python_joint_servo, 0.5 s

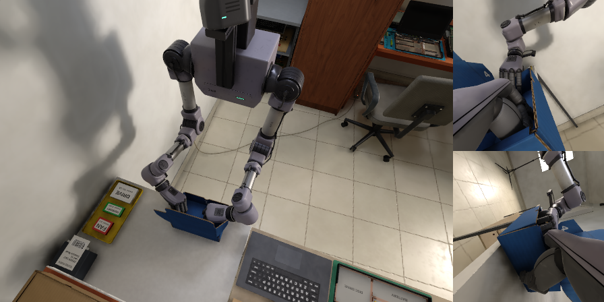R joints 5 -9 103 42 -81 -105, 500 -72 846, 56 21 -80, -14 98 16, 5, tips 16 35 123, 21 55 124, 5 56 124, -12 56 122, -30 58 110. L joints 8 -6 98 49 -92 -72, 452 58 834, 6 -33 -94, -16 93 -34, 0, tips 21 -45 81, 21 -49 125, 5 -44 74, -11 -40 66, -27 -37 60. Torso joints 488. Base. Camera 769 242 1921, -51 -18 -84, -35 94 1
right.servo_j([0.090, -0.159, 1.795, 0.726, -1.418, -1.835])
right.gripper.move(0.005)
right.move_thumb(0.016, 0.035, 0.123)
right.move_index(0.021, 0.055, 0.124)
right.move_middle(0.005, 0.056, 0.124)
right.move_ring(-0.012, 0.056, 0.122)
right.move_little(-0.030, 0.058, 0.110)
left.servo_j([0.146, -0.109, 1.704, 0.860, -1.601, -1.255])
left.gripper.move(0.000)
left.move_thumb(0.021, -0.045, 0.081)
left.move_index(0.021, -0.049, 0.125)
left.move_middle(0.005, -0.044, 0.074)
left.move_ring(-0.011, -0.040, 0.066)
left.move_little(-0.027, -0.037, 0.060)
torso.move(0.488)
base.move(0.000, 0.000, 0.000)

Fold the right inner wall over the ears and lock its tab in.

right.servo_j([0.011, -0.159, 1.840, 0.784, -1.278, -2.005])
right.gripper.move(0.000)
right.move_thumb(0.015, 0.046, 0.119)
right.move_index(0.021, 0.050, 0.123)
right.move_middle(0.005, 0.053, 0.123)
right.move_ring(-0.012, 0.054, 0.120)
right.move_little(-0.030, 0.055, 0.109)
left.servo_j([0.139, -0.110, 1.698, 0.850, -1.598, -1.263])
left.move_index(0.021, -0.051, 0.126)
left.move_middle(0.005, -0.043, 0.074)
